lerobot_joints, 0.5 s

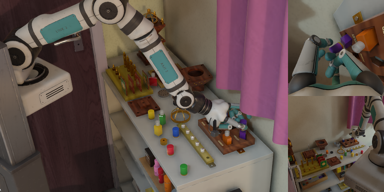R joints 52 60 94 -16 -29 -100, 545 -562 86, 60 -55 -58, 51 82 -25, 30, tips 0 -26 146, -21 7 87, -10 -14 112, -15 21 147, -39 -13 146. Torso joints 766. Base. Camera -594 -1286 1115, 57 61 -55, 69 -72 -8
{"j1.pos": 51.8, "j2.pos": 59.7, "j3.pos": 94.1, "j4.pos": -15.5, "j5.pos": -29.3, "j6.pos": -99.6, "grip.pos": 19, "thumb_x.pos": 0.0, "thumb_y.pos": -26.1, "thumb_z.pos": 146.1, "index_x.pos": -21.4, "index_y.pos": 7.2, "index_z.pos": 87.5, "middle_x.pos": -9.8, "middle_y.pos": -13.7, "middle_z.pos": 111.8, "ring_x.pos": -15.5, "ring_y.pos": 21.4, "ring_z.pos": 147.0, "little_x.pos": -38.7, "little_y.pos": -13.0, "little_z.pos": 146.5, "t1.pos": 766.1, "forward.pos": 0.0, "left.pos": 0.0, "turn_left.pos": 0.0}

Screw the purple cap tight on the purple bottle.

{"j1.pos": 59.4, "j2.pos": 62.7, "j3.pos": 85.3, "j4.pos": -68.2, "j5.pos": -33.6, "j6.pos": -70.0, "grip.pos": 20, "thumb_x.pos": 0.0, "thumb_y.pos": -26.7, "thumb_z.pos": 145.5, "index_x.pos": -20.1, "index_y.pos": 6.6, "index_z.pos": 93.4, "middle_x.pos": -11.5, "middle_y.pos": -16.4, "middle_z.pos": 104.8, "ring_x.pos": -15.8, "ring_y.pos": 20.7, "ring_z.pos": 146.9, "little_x.pos": -38.6, "little_y.pos": -13.0, "little_z.pos": 146.4, "t1.pos": 766.1, "forward.pos": 0.0, "left.pos": 0.0, "turn_left.pos": 0.0}
